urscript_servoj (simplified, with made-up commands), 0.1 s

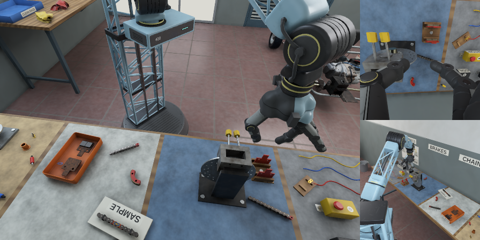R joints 24 49 11 69 -5 60 -50, 867 -244 257, 6 5 -100, 81 57 8, 40, tips 0 -33 175, 30 124 157, 0 31 178, -30 124 157. Torso joints 588. Camera 891 -667 676, -45 51 -74, 72 69 3
servoj([0.4230, 0.8530, 0.1946, 1.2031, -0.0919, 1.0549, -0.8676])
rq_move(188)
set_thumb([0.000, -0.033, 0.175])
set_index([0.030, 0.124, 0.157])
set_middle([0.000, 0.031, 0.178])
set_ring([-0.030, 0.124, 0.157])
set_torso([0.588])

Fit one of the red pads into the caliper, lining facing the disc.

servoj([0.3797, 0.9277, 0.1913, 1.1343, -0.0988, 1.0352, -0.8414])
set_index([0.030, 0.124, 0.158])
set_ring([-0.030, 0.124, 0.158])
